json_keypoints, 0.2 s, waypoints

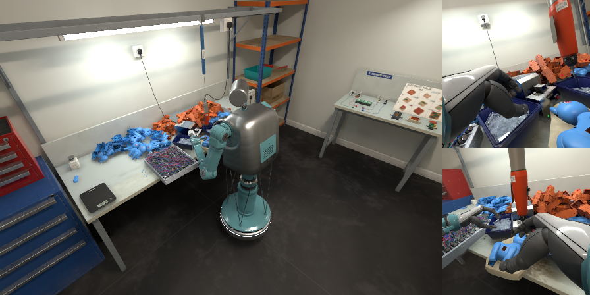R 418 -60 157, -6 76 -65, 99 11 4, 75, tips 15 2 124, 21 91 125, 4 92 126. L 536 104 122, 49 -55 -68, -82 -2 -57, 31, tips 15 -22 124, 21 -68 125, 4 -69 125. Base. Camera -718 1027 1110, 57 -57 -59, -71 -70 -1
{"right": {"points": [425.4, -150.6, 234.9, 371.1, -64.9, 155.4, 464.9, -54.3, 158.8], "thumb": [15.0, 1.9, 124.2], "index": [20.8, 91.1, 125.4], "middle": [3.8, 91.7, 125.5]}, "left": {"points": [477.7, 169.5, 203.1, 515.1, 103.1, 107.0, 556.9, 103.9, 136.2], "thumb": [15.4, -22.2, 124.2], "index": [21.1, -67.7, 125.4], "middle": [3.9, -68.7, 125.1]}, "base": [0.0, 0.0, 0.000]}

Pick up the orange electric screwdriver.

{"right": {"points": [449.5, -170.0, 234.0, 395.3, -72.2, 169.7, 489.4, -63.8, 172.7], "thumb": [15.1, 0.9, 124.2], "index": [20.7, 90.7, 125.4], "middle": [3.8, 91.6, 125.6]}, "left": {"points": [476.9, 170.0, 203.9, 517.5, 104.3, 109.6, 552.7, 104.6, 134.3], "thumb": [15.4, -25.4, 124.2], "index": [21.1, -62.7, 125.3], "middle": [3.9, -63.7, 125.1]}, "base": [-0.1, 0.6, 0.000]}
